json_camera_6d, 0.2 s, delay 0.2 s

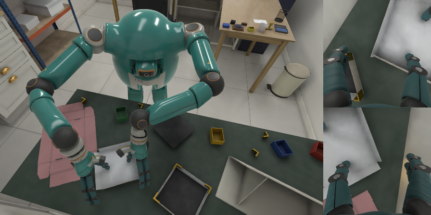R -233 288 652, 30 82 49, -5 53 -85, 126, tips 0 -73 146, 12 74 147, -12 74 147. L -102 255 680, -12 91 39, -54 -39 74, 126, tips 0 76 145, 12 -74 147, -12 -74 147. Base. Camera 749, 4 -60 -80
{"right": {"position": [-0.233, 0.288, 0.652], "rotation": [0.953, -0.232, -0.196, -0.046, 0.528, -0.848], "gripper": 0.126, "thumb": [0.000, -0.073, 0.146], "index": [0.012, 0.074, 0.147], "middle": [-0.012, 0.074, 0.147]}, "left": {"position": [-0.102, 0.255, 0.680], "rotation": [-0.833, 0.123, -0.539, -0.539, -0.393, 0.745], "gripper": 0.126, "thumb": [0.000, 0.076, 0.145], "index": [0.012, -0.074, 0.147], "middle": [-0.012, -0.074, 0.147]}, "base": [0.000, 0.000, 0.000]}

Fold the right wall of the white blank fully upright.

{"right": {"position": [-0.280, 0.290, 0.631], "rotation": [0.949, -0.257, -0.182, -0.025, 0.515, -0.857], "gripper": 0.126, "thumb": [0.000, -0.074, 0.146], "index": [0.012, 0.074, 0.147], "middle": [-0.012, 0.074, 0.147]}, "left": {"position": [-0.093, 0.254, 0.692], "rotation": [-0.818, 0.147, -0.557, -0.567, -0.378, 0.732], "gripper": 0.126, "thumb": [0.000, 0.076, 0.146], "index": [0.012, -0.074, 0.147], "middle": [-0.012, -0.074, 0.147]}, "base": [0.000, 0.000, 0.000]}
